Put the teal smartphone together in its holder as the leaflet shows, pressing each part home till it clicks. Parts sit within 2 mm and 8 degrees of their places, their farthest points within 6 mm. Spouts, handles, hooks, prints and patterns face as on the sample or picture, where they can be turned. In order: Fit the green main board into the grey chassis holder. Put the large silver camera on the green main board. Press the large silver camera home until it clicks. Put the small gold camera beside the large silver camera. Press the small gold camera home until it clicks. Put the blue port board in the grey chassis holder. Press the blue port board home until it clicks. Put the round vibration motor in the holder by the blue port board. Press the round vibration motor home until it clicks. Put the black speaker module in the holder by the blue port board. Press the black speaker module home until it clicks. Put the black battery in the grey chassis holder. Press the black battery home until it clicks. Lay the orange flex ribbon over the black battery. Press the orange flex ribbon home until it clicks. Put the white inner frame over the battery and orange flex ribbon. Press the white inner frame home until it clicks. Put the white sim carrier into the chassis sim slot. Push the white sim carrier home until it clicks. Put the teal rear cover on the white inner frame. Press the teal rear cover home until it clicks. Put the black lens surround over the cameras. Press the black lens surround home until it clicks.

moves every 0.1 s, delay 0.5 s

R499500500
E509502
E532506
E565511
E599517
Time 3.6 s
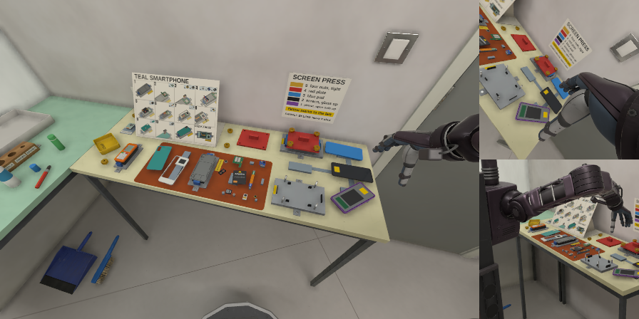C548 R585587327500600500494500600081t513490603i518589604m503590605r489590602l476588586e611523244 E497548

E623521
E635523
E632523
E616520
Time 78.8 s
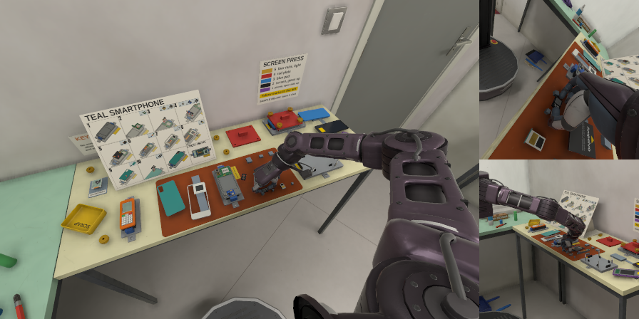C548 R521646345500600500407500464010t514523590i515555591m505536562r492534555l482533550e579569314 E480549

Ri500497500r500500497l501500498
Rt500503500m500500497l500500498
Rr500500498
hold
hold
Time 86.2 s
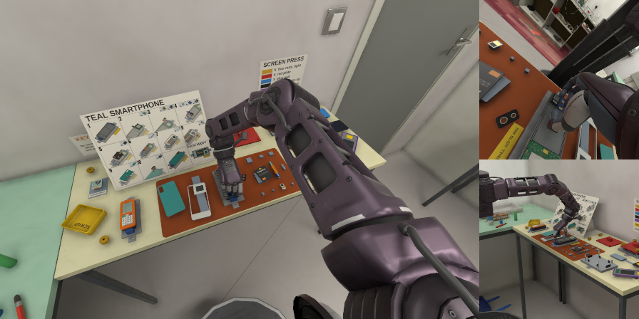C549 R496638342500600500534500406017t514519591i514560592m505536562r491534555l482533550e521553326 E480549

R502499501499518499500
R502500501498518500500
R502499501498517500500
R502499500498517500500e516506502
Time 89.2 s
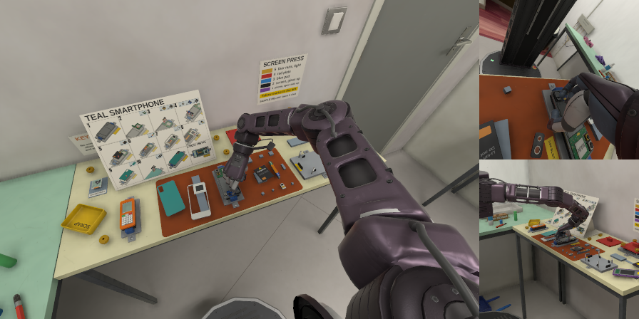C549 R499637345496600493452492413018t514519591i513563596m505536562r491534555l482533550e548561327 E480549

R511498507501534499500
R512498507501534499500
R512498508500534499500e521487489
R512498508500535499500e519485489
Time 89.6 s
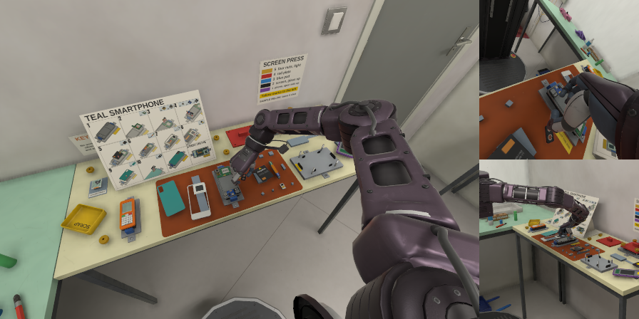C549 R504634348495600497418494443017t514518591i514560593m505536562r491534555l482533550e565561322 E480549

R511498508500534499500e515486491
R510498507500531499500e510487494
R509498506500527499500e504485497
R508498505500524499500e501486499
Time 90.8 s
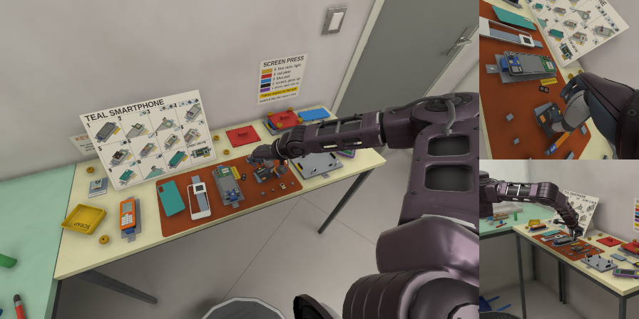C549 R517632357499600500420499560017t514519591i514560591m505536562r491534555l482533550e582552313 E480549

hold
hold
hold
Ri500501501
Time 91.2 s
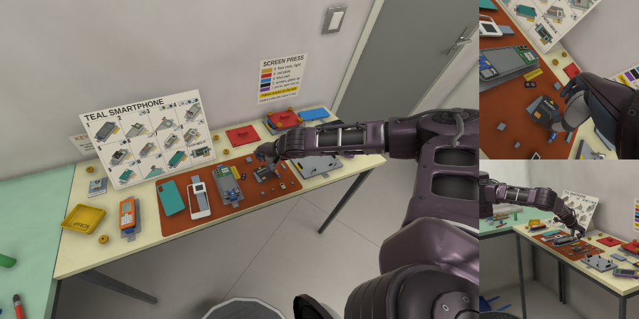C549 R520631360500600500445500583017t514519591i514560591m505536562r491534555l482533550e585556311 E480549

Rt501498504i500505506m500500505
Rt501489511i501515512m499507523
Rt502477513i502523512m499529539
Rt501474508i505521507m500550536
Rt499482503m501541522
Rt498492499i504506499m501530505
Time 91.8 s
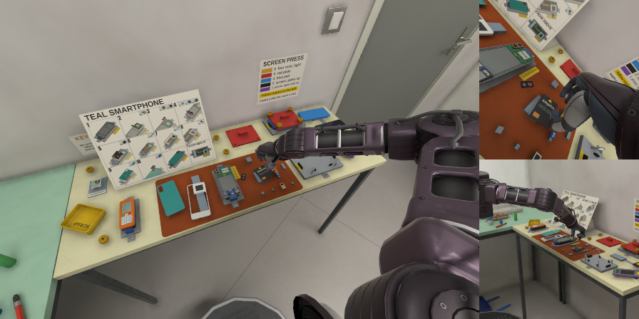C549 R521631361500600500449500586017t514519591i514560591m505536562r491534555l482533550e585557311 E480549

Rt498496500
hold
Ri501501500
hold
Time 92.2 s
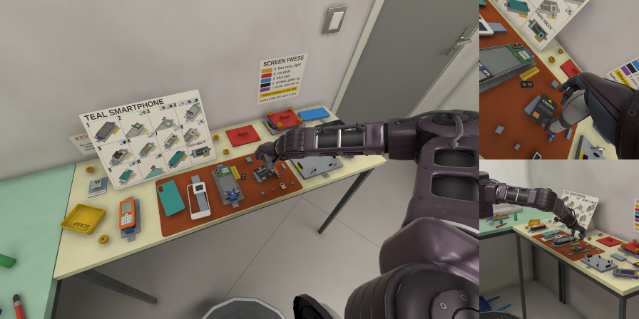C549 R521631361500600500448500586059t515499604i516583605m504559600r491534555l482533550e585557311 E480549

hold
R500505499t500505501i500492501m500495500
R500511499
R499517500t499506501m500495500
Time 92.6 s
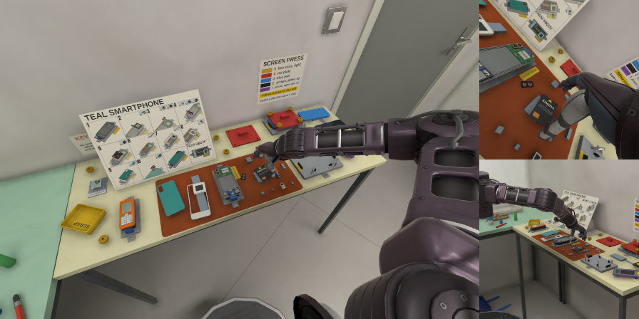C549 R521631361500600500448500586081t513489603i520589604m505589605r491534555l482533550e585557311 E480549

R499520501m500499500
R500517500t500507501i500497500m500497500r500500499l500500499
R500511499t500502500i500500501m500497500r500500501l500500499
Rt500505501i500498501r500500499
R499501499t500499500i500501500r500500501l500500501
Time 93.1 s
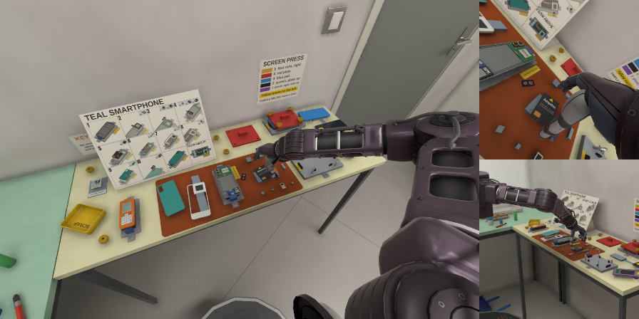C549 R521634361500600500448500586079t513493604i520583605m505586605r491534555l482533550e584558311 E480549

Rl500500501
hold
Rt500503500i500496500m500495500
Ri500495500
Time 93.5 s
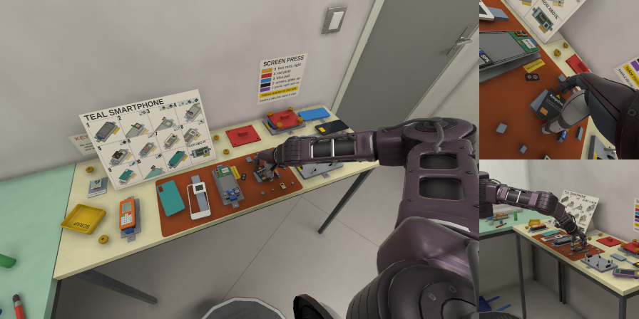C549 R521641361500600500448500586070t513499605i520580605m505582605r491534555l482533550e583562312 E480549

Ri500495500m500495500
Rt500502499i500496500m500495500
Rt500502499i500495500m500495500
Rt500503500i500495500m500495500
Rt500505500i500495500m500495500
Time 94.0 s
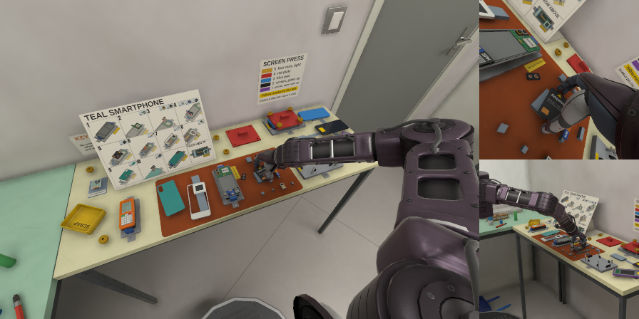C549 R521641361500600500448500586069t513498605i520580605m505580605r491534556l482533550e582562312 E480549

Rt500501500i500501500m500498500
Rt500506500i500499500r500500499l500500499
Rt500509500i500497500m500498499r500500497l501500498
hold
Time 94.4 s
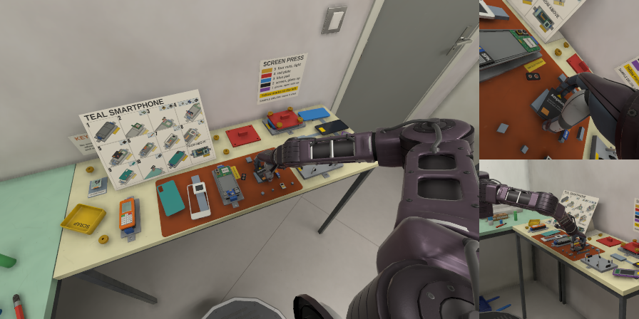C549 R521641361500600500448500586059t513502604i520574605m505574605r491534556l482533550e582562312 E480549

Ri500496500m500496499l501500498
Rr500500498l500500498
Rr500500498l500500498
Rr500500498l500500498
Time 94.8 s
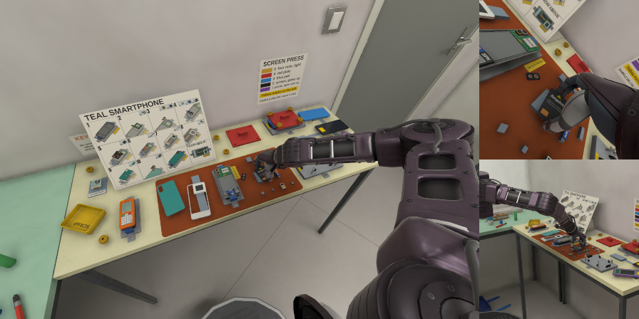C549 R521641361500600500448500586057t513503604i520572605m505572605r491534555l482533550e582562312 E480549

hold
R499495500i499496500m500496500r500501498l500501498
R499490500
R499481499e503487499
R495474497
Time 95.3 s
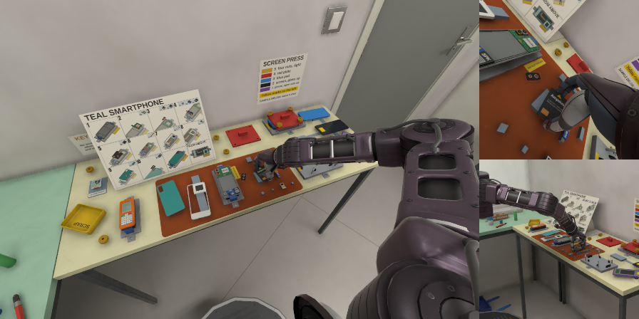C549 R521641361500600500448500586056t513504604i520572605m505572605r492534552l482533547e582562312 E480549

R479477491501503500500
R462485484500506500500
R452493480500508500500
R448497479500508500500e465508521
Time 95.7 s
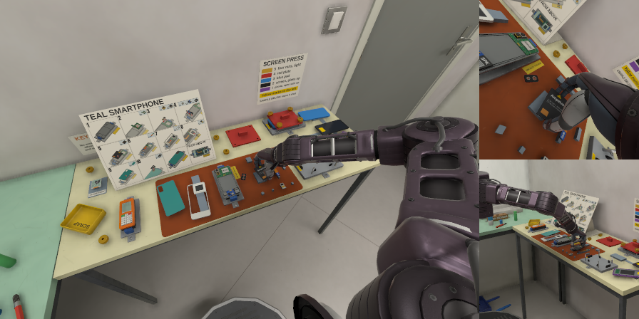C549 R521638361500600500448500586056t513504604i520572605m505572605r492534550l482534545e583561312 E480549

R450500479500507500500e460507521
R456503481500507500500
R471507487
R486510494500502500500
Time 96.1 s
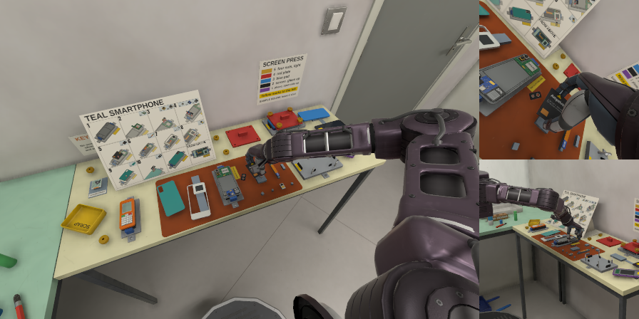C549 R510631357500600500453500588055t513504604i520572605m505572605r492535550l482534545e580558314 E480549

R496508498
hold
hold
hold
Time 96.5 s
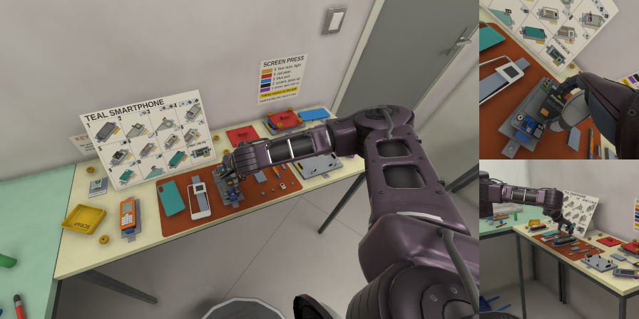C549 R491631349500600500463500593055t513504604i520572605m505572605r492535550l482534545e565562322 E480549

hold
R499501498500501500500
R499503498
R499504498500501500500
R499503499
hold
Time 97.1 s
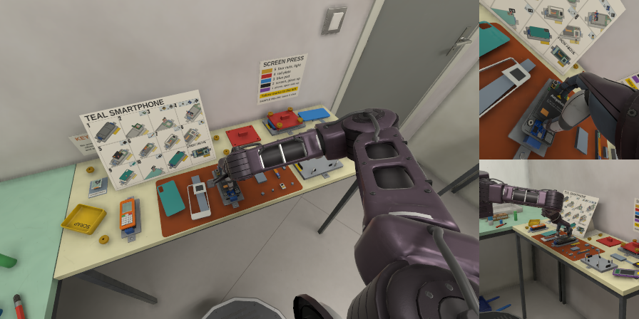C549 R489634348500600500464500593055t513504604i520572605m505572605r492535550l482534545e561565323 E480549

R499500499
hold
hold
Rt501506500i500497500m500497500r500501499
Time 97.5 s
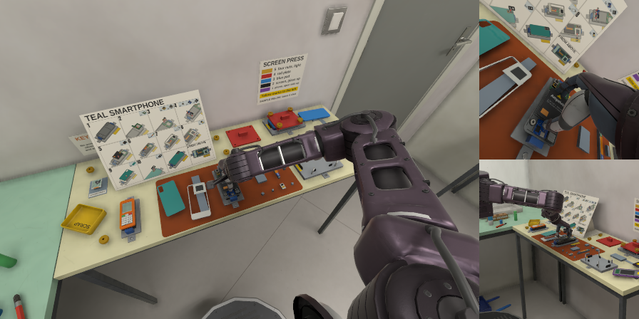C549 R489636348500600500465500594055t513504604i520572605m505572605r492535550l482534545e560566323 E480549

Rt500502500i500499500m500499500r500500499
Rt500499500i500501500m500501500r500499500
Rt500497500i500503500m500503500r500499501
Rt500495500i500505500m500505500
Ri500506500m500506500r500500503l500499502
Rt500498500i500504500r500500503
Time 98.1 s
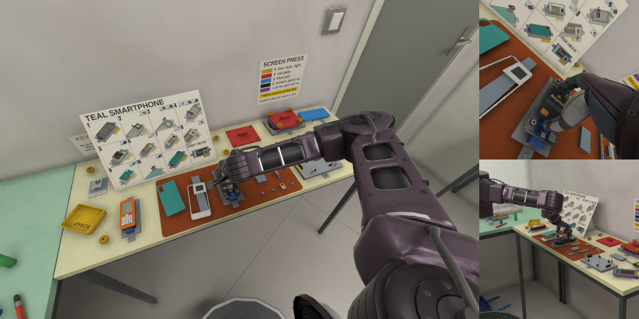C549 R489636348500600500465500594056t513503604i520572605m505572605r492535549l482534545e560566323 E480549

Rr500500503l501498503
Rt500501500r500500503l501499502
R499499500r500500502
R499498500r500500502l500500501
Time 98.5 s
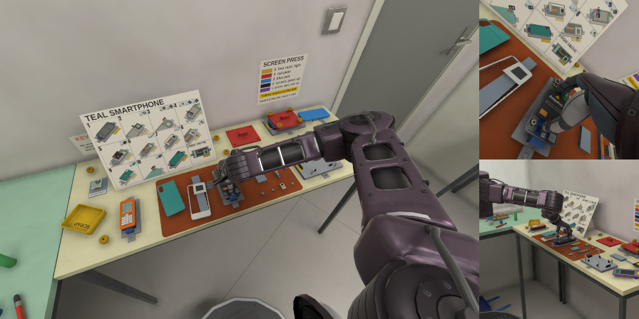C549 R489636348500600500465500594063t513500604i520576605m505576605r492534550l482534545e560566323 E480549

R499496499
R500494499l500500501
R500493499
R500493499
R499495499l500501501
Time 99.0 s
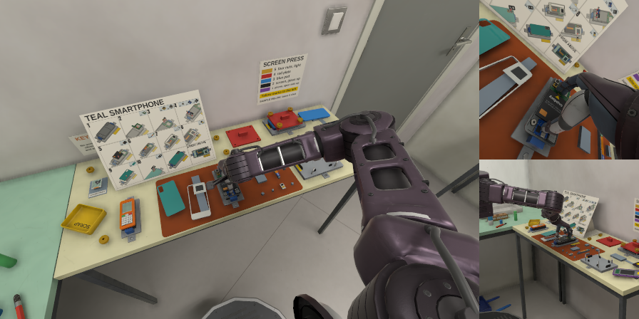C549 R489636348500600500465500594067t513499604i520579605m505579605r492534554l483532548e560566323 E480549

hold
hold
hold
hold
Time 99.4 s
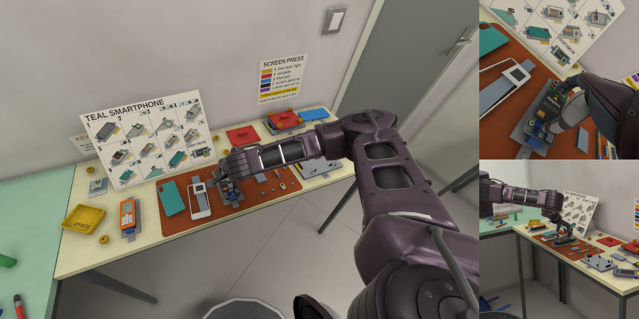C549 R489634348500600500465500594067t513499604i520579605m505579605r492534555l482532549e561565323 E480549

R501500500t500513500i500489500m500488500
R502500500t500514500
Rt500513500i500489500m500488500
Rt500511500i500489500m500489500
R500499499t500503500i500498500m500498500
Rt500502500i500496500m500496500
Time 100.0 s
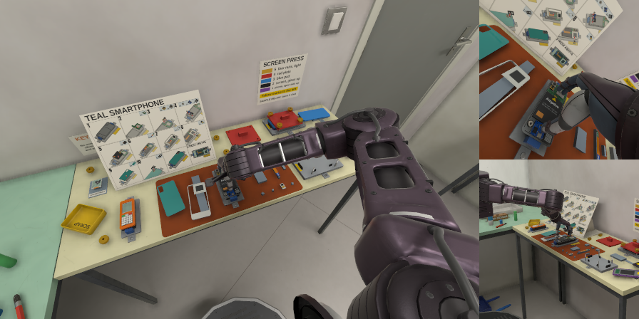C549 R489633348500600500465500594067t513499604i520579605m505579605r492534555l482533550e561564323 E480549

Rt500503500i500496500m500497500
hold
Rt500502500i500498500m500499500
R499500499t500507499i500496499m500496499r500500498l500500498
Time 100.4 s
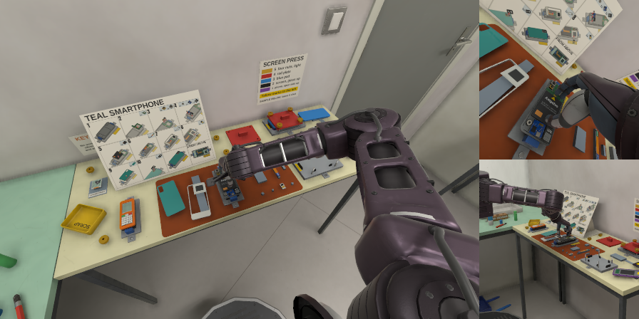C549 R490633348500600500465500594039t513514604i520566606m505565605r492534555l482533550e561564323 E480549

R499503499t500501500i500500499m500499500r500500501l501500500
R499507499r500500501l500500501
R500509499i500502500r500500501l500500501
R500509500
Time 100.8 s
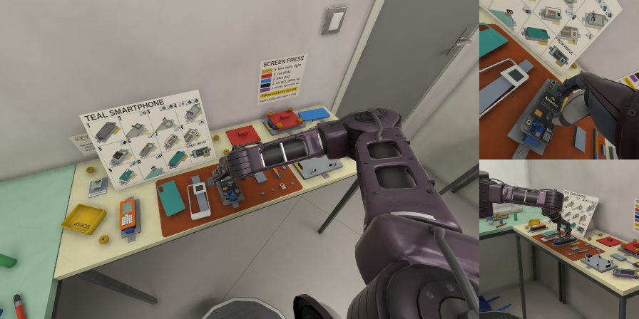C549 R490633348500600500465500594029t513518604i520560606m505560605r492534555l482533550e562564323 E480549

R499509500
R500512499
R500513499m501501500e498504500
hold
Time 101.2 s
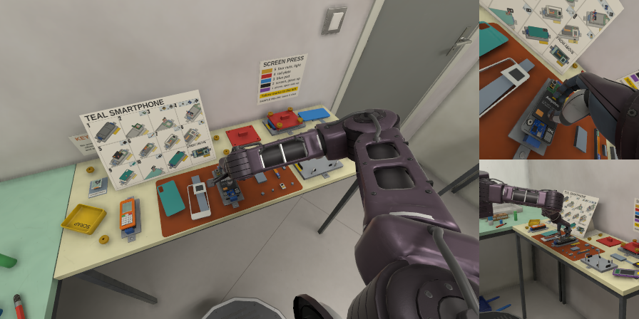C549 R490634348500600500465500594026t513520604i520559605m505559605r492534555l482533550e561565323 E480549

Rt501502500m501499500
Rt501506500i500498500m500497500r500500498l500500498
Rl501500498
Rr500500497
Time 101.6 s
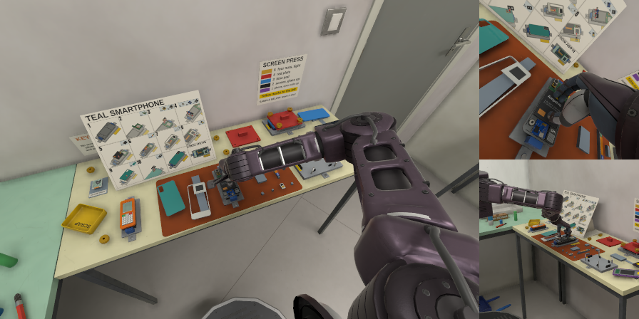C548 R489636349500600500465499594028t512519604i520560605m505559605r492534555l482533550e561567324 E480549

Rl501500498
R500515500499500499500
R500517500498500498500r500500498l500500498
Rt501504500m500501500l500501499
R501517500t501503500i500499500m500502500r500501499
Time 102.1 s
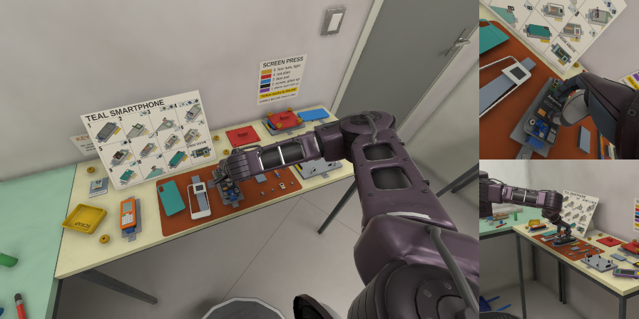C548 R489636349499600500465500594026t512520604i520560605m505558605r492534554l482533549e560566324 E480549

R501517499499500499500
Rt502502500r500500501l500500501
R501517499t502505499i500498500m500500501
Rt502507499m500499500r499500500
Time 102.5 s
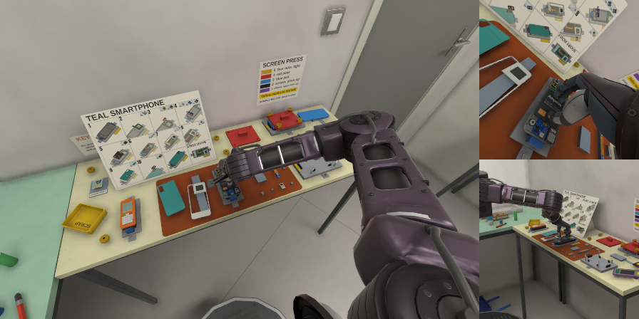C548 R489636350500600499465501594026t511520604i520560605m505556605r492534552l483533547e560566325 E480549

R501516499l500500499
R501512499t502505500i500499501m500501501l501500500
R501507499500500499500t502501501i500502501m500504501r500500502l500500501
R501500498501500499500t501498501i500503501m500506501r500500504l500499504
R501494498502500500500t501497501i500504501
R500488499t501496500m500504500r500500502
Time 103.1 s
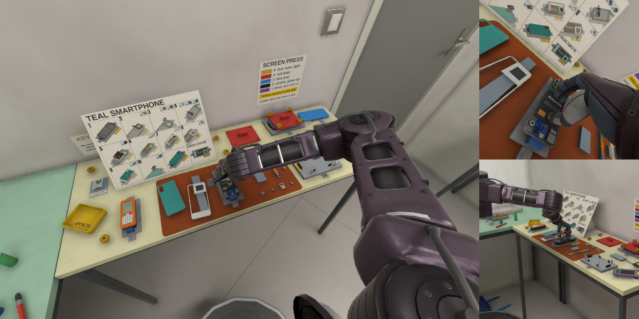C548 R489636350500600499465501594026t511518604i520559604m505556604r492534552l482534547e560566325 E480549

R500486499
R499491499t500499500
R499497499
hold
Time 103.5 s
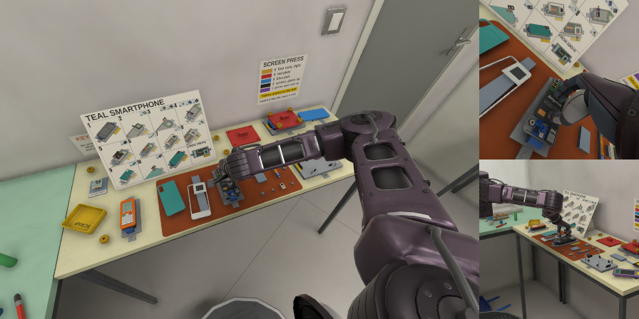C548 R490636348500600499465501594027t512520604i520560605m505559605r491534553l482533548e561566323 E480549

hold
R500502499
R500504499
R499504499
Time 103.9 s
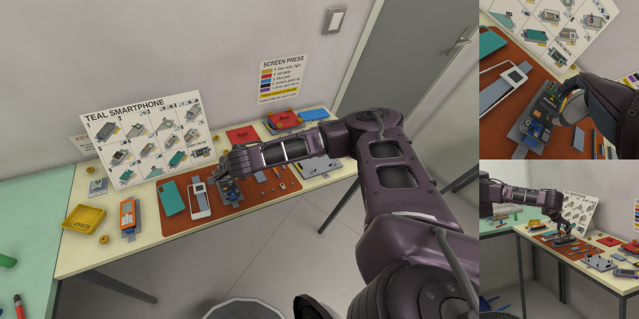C549 R490631348500600501465499594034t513516604i520563606m505563605r491534555l482533550e562564323 E480549

R499502499
hold
hold
hold
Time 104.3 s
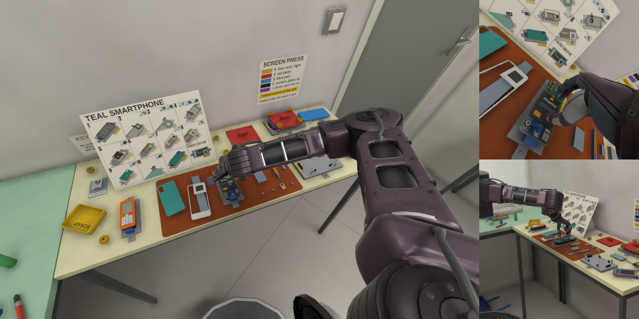C549 R490632348500600500465499594035t512516605i520563606m505563605r491534555l482533550e562564323 E480549

Rt500503499i500497499m500499500
Rt501508499i500495499m500497500r500500499l501500498
R500503499t500503500i500498500m500499500r500499500l501500500
R500507499t500505500i500497500m500498500r500500499l500500499
R499510499t499500500i500500501r500500501l500500501e497502501
R499510500t500499500m500498500
R499509500i500501500
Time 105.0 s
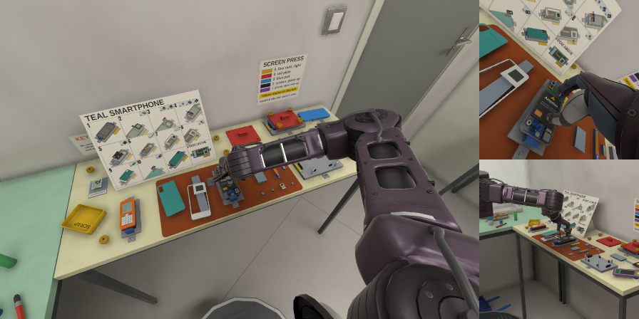C549 R490633348500600500465499594032t513517604i520561605m505563605r491534555l482533550e562565323 E480549

R500512499499500499500t500498500
R500512499
Ri501502500
Rt501497501
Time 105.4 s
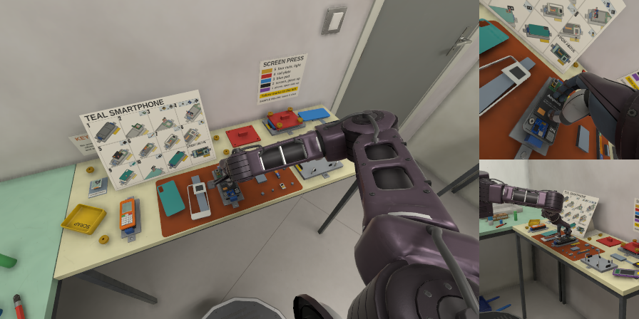C549 R490635348500600501465499594025t512521604i520558605m505560605r491534555l482533550e561565323 E480549

Ri501503501
Rt501501500i500501500m500499500
Rt501504500i500499500m500498500r500500498l500500498
Rl501500498
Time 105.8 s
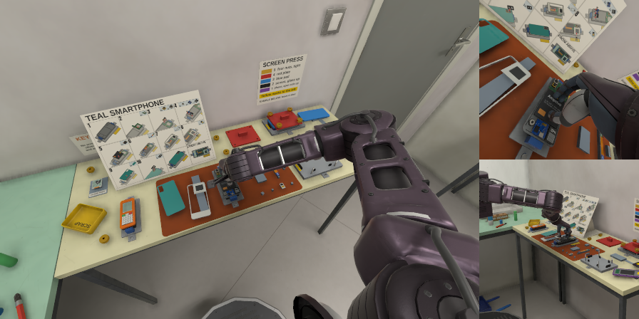C548 R489636349500600500465500594026t512520604i520558605m505559605r491534556l482533550e560565324 E480549

R500512499500501499500r500500497
R500512499500502499500t501504500i500498500l501500498
R500512499500502499500
Rt502504500m500499500r500500498l500500498
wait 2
Rr500501498l500501499
Rt502504500
